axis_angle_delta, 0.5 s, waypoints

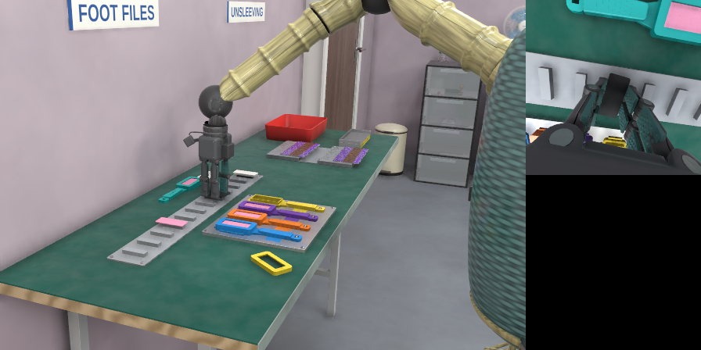R 856 -215 32, 1 0 -100, -2 -100 0, 30. Camera 108 985 503, 43 -85 -29, -89 -46 3

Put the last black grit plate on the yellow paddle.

position: -5.7 -1.6 3.9; rotation: 0.00 -0.01 1.00 3.8; gripper: 2.7
